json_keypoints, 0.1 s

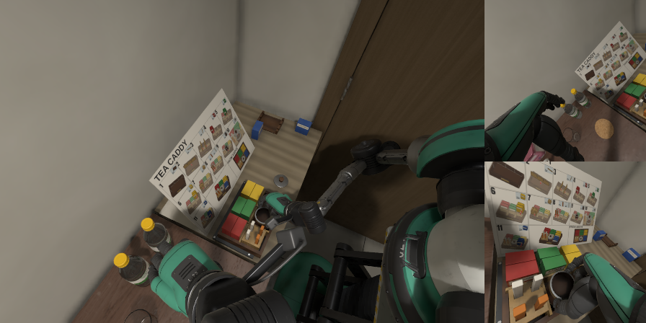R 387 -76 81, 19 17 -97, 70 -72 1, 33, tips 15 15 124, 15 82 125, 6 45 63, -10 42 56, -22 42 51. L 429 205 401, 0 0 -100, -96 27 0, 96, tips 15 12 123, 21 -106 124, 4 -106 125, -13 -107 122, -28 -104 102. Base. Camera 346 254 848, 21 -53 -82, -90 -42 4
{"right": {"points": [364.3, -97.2, 196.6, 368.5, -57.1, 80.5, 405.4, -95.3, 80.8], "thumb": [14.8, 15.5, 124.1], "index": [15.5, 82.5, 125.3], "middle": [6.5, 44.8, 62.8], "ring": [-10.4, 42.1, 55.8], "little": [-21.9, 41.7, 50.6]}, "left": {"points": [428.9, 204.6, 521.0, 373.4, 220.5, 400.9, 485.1, 188.9, 401.2], "thumb": [15.1, 12.0, 123.1], "index": [21.1, -105.7, 124.2], "middle": [4.0, -106.2, 125.3], "ring": [-12.5, -106.9, 121.5], "little": [-28.1, -104.4, 102.2]}, "base": [0.0, 0.0, 0.000]}

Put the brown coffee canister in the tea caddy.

{"right": {"points": [364.3, -97.2, 185.3, 373.9, -62.5, 69.2, 400.2, -89.8, 69.4], "thumb": [15.8, 26.6, 123.2], "index": [16.2, 70.8, 124.3], "middle": [6.5, 44.8, 62.7], "ring": [-10.6, 42.4, 55.6], "little": [-21.2, 40.9, 51.4]}, "left": {"points": [429.0, 204.6, 521.0, 373.5, 220.5, 400.9, 485.1, 188.9, 401.2]}, "base": [0.0, 0.1, 0.000]}
